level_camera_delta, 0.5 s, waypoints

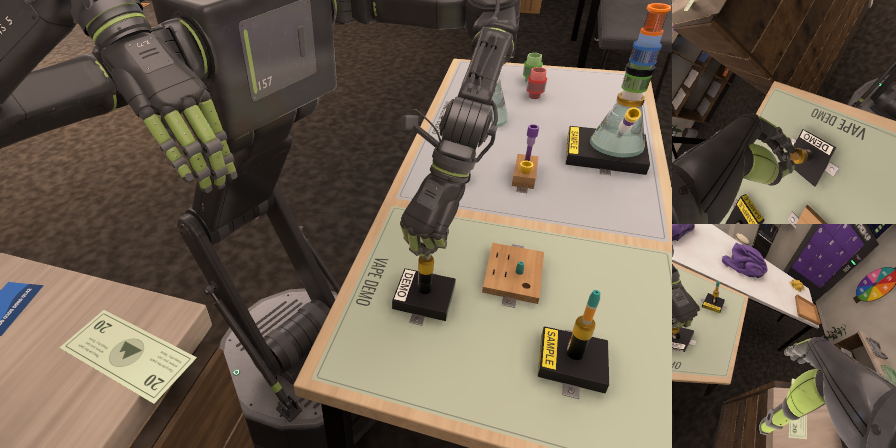R -185 310 525, 0 100 0, 72 0 -70, 96, tips 15 -12 123, 21 106 124, 4 106 125, -13 107 122, -28 104 102. L 118 599 675, 19 97 17, 73 -25 64, 3, tips 15 -35 125, 26 -55 125, 6 -51 125, -10 -43 56, -22 -42 51. Base. Camera 738, -4 63 78, 100 7 0

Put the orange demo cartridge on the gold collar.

R500500500 L499501501500625496497t506484495i496513495m500500500r500500500l501501501 B500500500
